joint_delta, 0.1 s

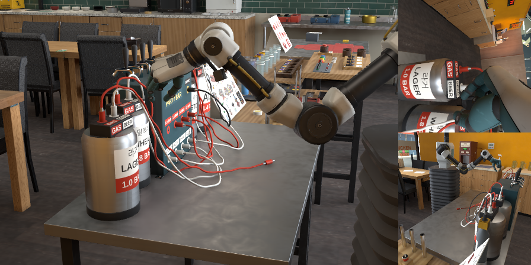R joints 46 -11 89 -17 -80 -41, 656 -203 324, 34 -47 -81, 87 48 9, 12, tips 15 28 124, 15 65 125, 6 44 74, -10 41 66, -22 39 59. Torso joints 360. Base. Camera 440 1071 630, 8 -95 -30, -100 -9 0

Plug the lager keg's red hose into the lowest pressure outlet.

R461530558452437573499t500501500i499500500m500500499r500500500l501500500 B500500500
